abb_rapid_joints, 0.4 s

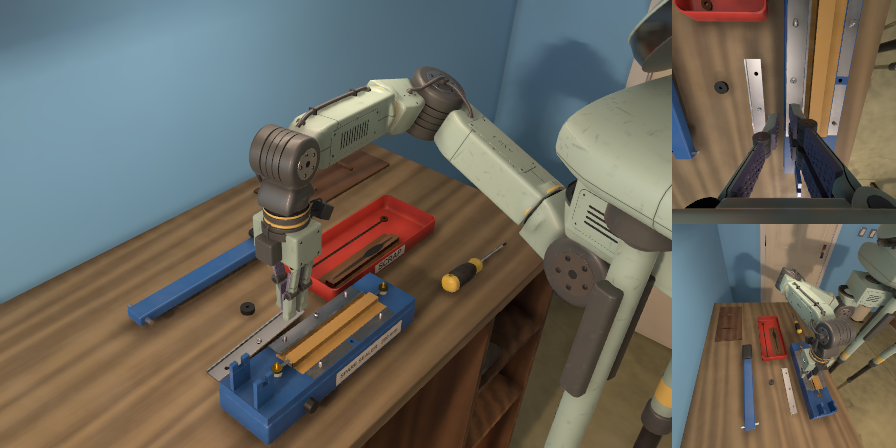R joints -6 110 -77 105 113 -98 8, 435 400 120, 0 -3 -100, -96 -29 0, 12. Torso joints 605. Base. Camera -232 771 793, 68 -46 -57, -53 -84 4
MoveAbsJ [-6.1,110.0,-77.5,105.5,113.2,-97.6,8.4], vmax, fine, tool0;
g_MoveTo 12.0;
Set_torso [604.9];
Set_base [0.0,0.0,0.0];

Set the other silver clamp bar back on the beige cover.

MoveAbsJ [-16.5,107.6,-84.5,87.8,107.3,-100.4,-0.8], vmax, fine, tool0;
Set_base [0.2,-0.1,0.0];
